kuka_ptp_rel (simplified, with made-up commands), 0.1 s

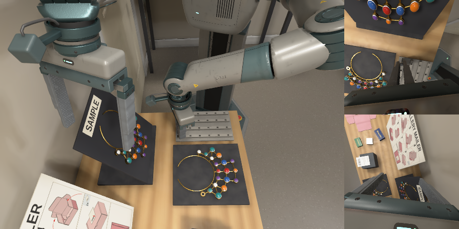R joints 102 0 -67 41 71 -103 38, 809 -31 352, 25 0 -97, 0 -100 0, 128. L joints 101 16 -117 102 96 -65 34, 564 36 33, 0 0 -100, -74 -67 0, 11. Torso joints 707. Base. Camera 961 211 697, -55 -28 -79, -40 91 -5

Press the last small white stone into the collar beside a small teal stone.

L: PTP_REL {A1 -0.09, A2 1.07, A3 0.20, A4 -1.66, A5 0.60, A6 -0.59, A7 -2.76}
L: GRIP(0.4)
